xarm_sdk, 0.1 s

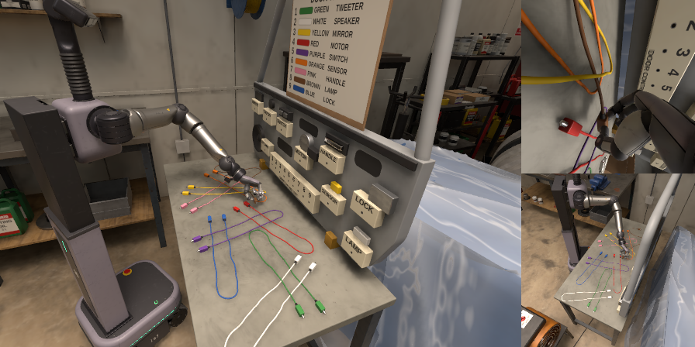R 426 -500 33, -37 -58 -72, 84 -54 1, 4, tips 12 26 91, 15 48 92, 6 36 55, -8 34 50. Base. Camera -293 -1093 673, 69 55 -48, 64 -77 3
arm.set_servo_cartesian([425.8, -500.1, 33.0, 179.5, 43.6, 57.2])
arm.set_gripper_position(37)
arm.move_thumb(11.6, 26.0, 91.0)
arm.move_index(15.4, 47.8, 92.3)
arm.move_middle(5.5, 36.5, 55.1)
arm.move_ring(-8.3, 33.8, 49.8)
base.move(0.0, 0.0, 0.0)

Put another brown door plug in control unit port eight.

arm.set_servo_cartesian([425.4, -499.9, 44.1, 179.6, 43.6, 57.2])
arm.set_gripper_position(0)
arm.move_thumb(16.1, 37.7, 85.3)
arm.move_index(17.8, 35.2, 84.7)
arm.move_middle(5.5, 36.5, 53.3)
arm.move_ring(-8.3, 34.8, 47.8)
base.move(-0.2, 0.1, 0.0)
